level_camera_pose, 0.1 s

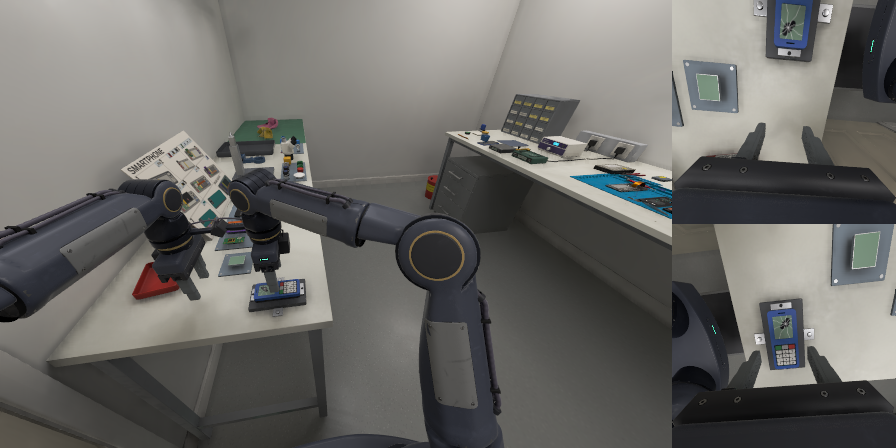R -145 414 364, 0 100 0, -14 0 99, 66. L -317 416 338, 0 100 0, 15 0 -99, 52. Base. Camera 497, 0 59 81, 100 0 0
R464603341500600500486500599066 L421604334500600500515500401052 B500500500

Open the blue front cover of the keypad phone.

R463604341500600500485500599066 L421604335500600500515500401052
